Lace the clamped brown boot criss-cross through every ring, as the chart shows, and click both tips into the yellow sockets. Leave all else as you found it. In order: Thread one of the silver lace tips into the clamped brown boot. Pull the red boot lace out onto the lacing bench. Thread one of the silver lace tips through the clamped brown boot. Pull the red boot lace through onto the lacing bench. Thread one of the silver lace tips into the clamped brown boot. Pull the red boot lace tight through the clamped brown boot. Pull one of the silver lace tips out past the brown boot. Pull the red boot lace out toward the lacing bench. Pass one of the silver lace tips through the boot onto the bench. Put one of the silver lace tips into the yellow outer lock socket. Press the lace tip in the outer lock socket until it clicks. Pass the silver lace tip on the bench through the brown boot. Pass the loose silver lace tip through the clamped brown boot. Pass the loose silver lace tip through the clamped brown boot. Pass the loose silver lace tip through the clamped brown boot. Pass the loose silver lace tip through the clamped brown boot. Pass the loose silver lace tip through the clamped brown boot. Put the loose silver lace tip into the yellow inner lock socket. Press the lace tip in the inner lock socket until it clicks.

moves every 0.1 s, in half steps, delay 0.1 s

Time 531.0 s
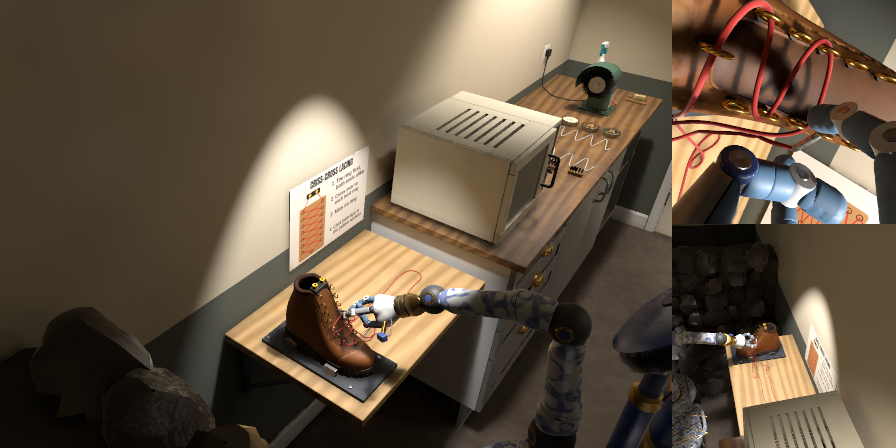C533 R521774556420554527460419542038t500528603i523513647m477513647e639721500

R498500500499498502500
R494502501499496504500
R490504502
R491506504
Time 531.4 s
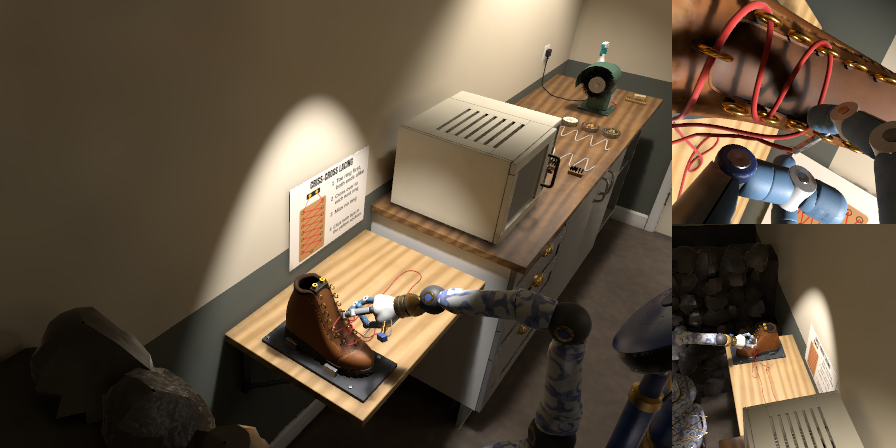C533 R520775556419552526460418542038t500528603i523513647m477513647e639721501

R493504504
hold
R500500498503498497500
R499500496508496492500
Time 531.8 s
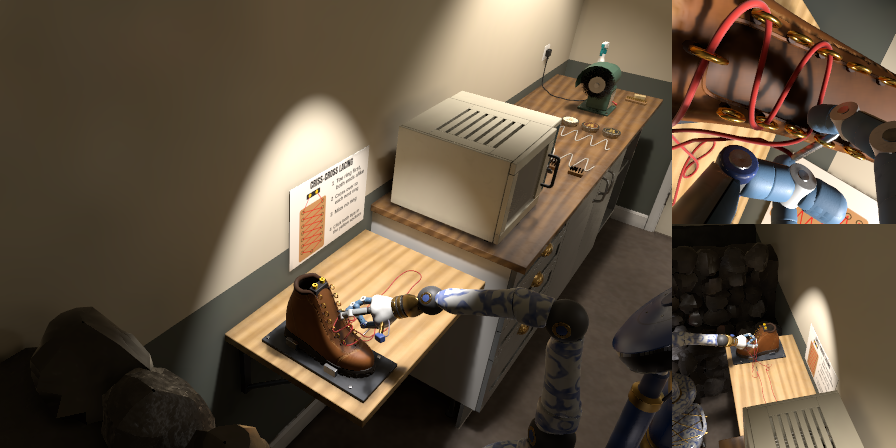C533 R519776556418552525461418542038t500528603i523513647m477513647e639722504

R497498495516496488500
R495496495521496485500
R495492495525496482500
R497492497525496482500m502501499
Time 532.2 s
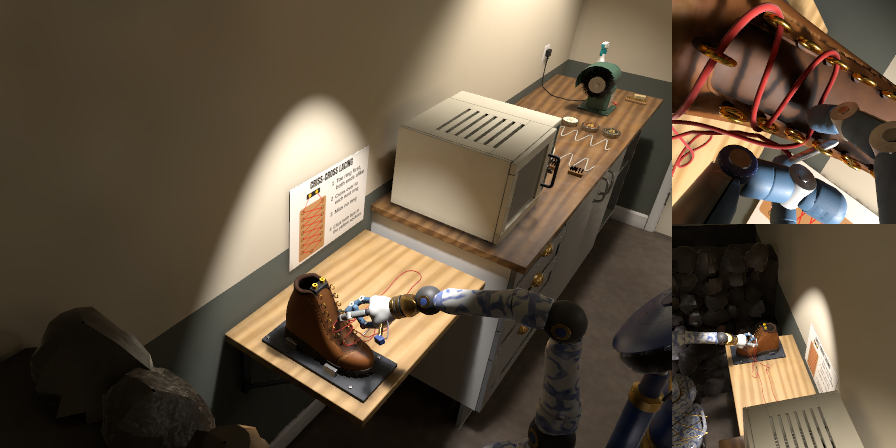C533 R518775556422555528454418532039t500528603i523513647m476513647e638722502

R498492499526496482500
R498492499527496483500m501500500
R498494499524498486500
R500494500516498490500
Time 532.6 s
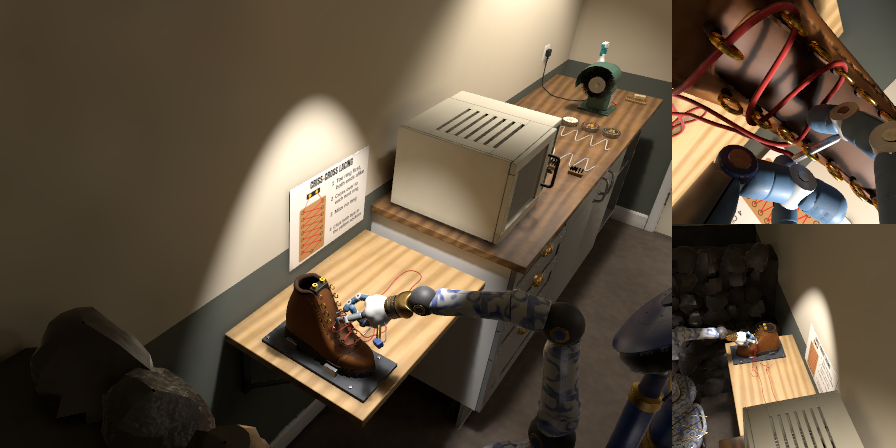C533 R517774555428559536443420516038t500528603i523513647m478514646e636722501

R500498500509498494500
hold
R500500500
hold
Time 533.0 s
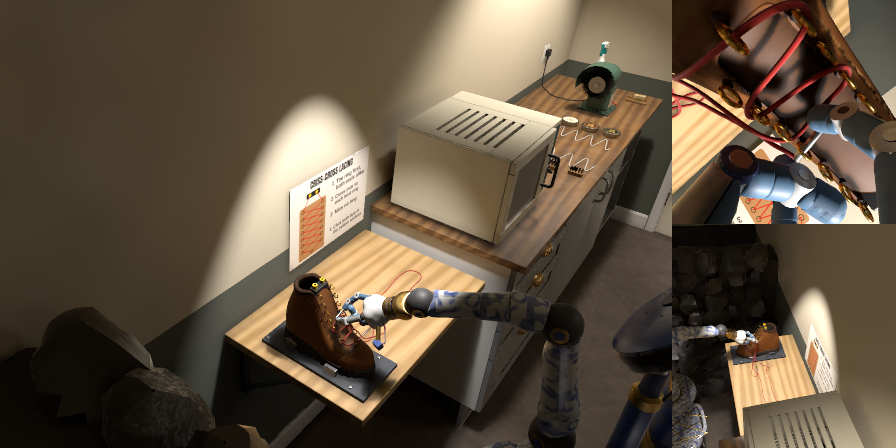C533 R517773555430559540439421508038t500528603i523513647m477513647e635722500

hold
hold
hold
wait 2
R500500502504498499500
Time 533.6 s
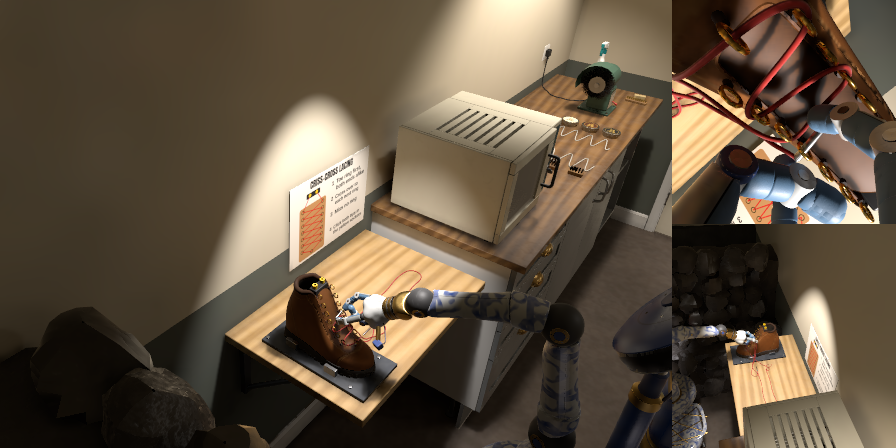C533 R517773555430559540439421509038t500528603i523513647m477513647e635722500

R502500501505496497500
R502500501507492494500
R502498501509492494500
R502500501509492494500
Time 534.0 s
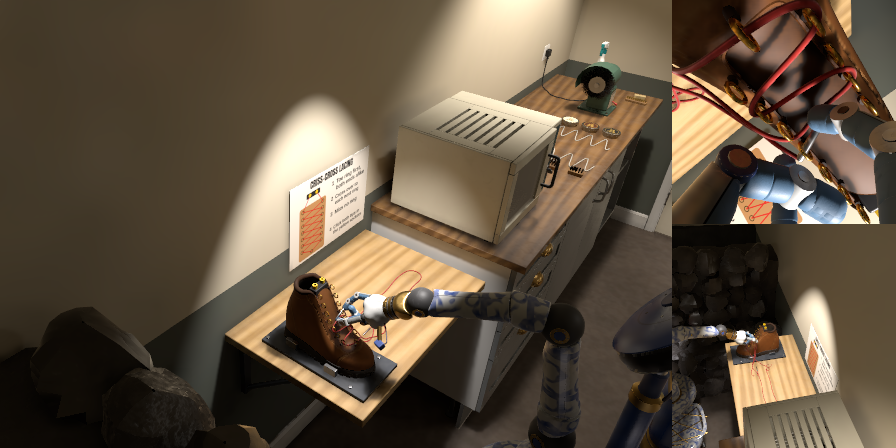C533 R518773555430559540436423503038t500528603i523513647m477513647e635722500

R504500501509492494500
R503500503508492492500
R502500501507494494500
R502500501507494494500
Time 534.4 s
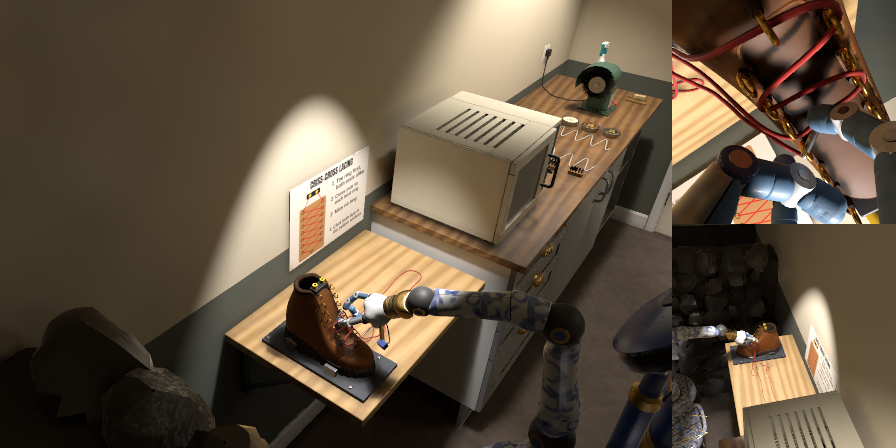C533 R518773556431560540433426494038t500528603i523513647m477513647e636722500

R502498501507494494500
R500498502507494494500
R500500502505494497500
R500500500503496497500
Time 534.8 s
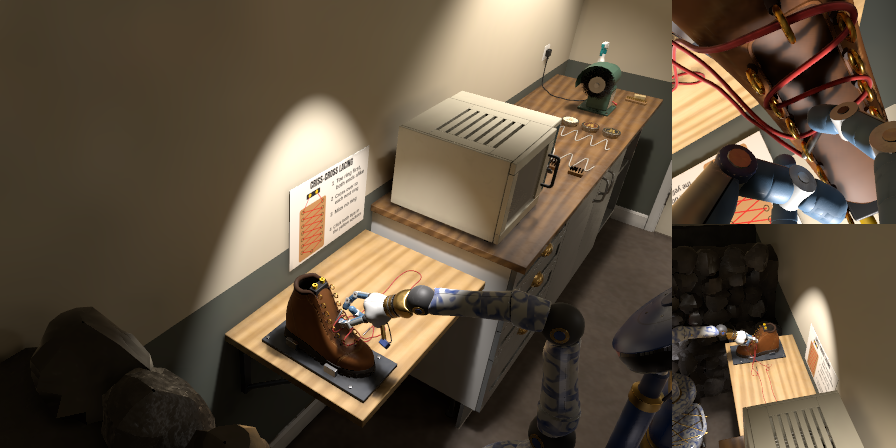C533 R519773556431561540431429488038t500528603i523513647m477513647e636722500

hold
hold
hold
R505496497
R509492494
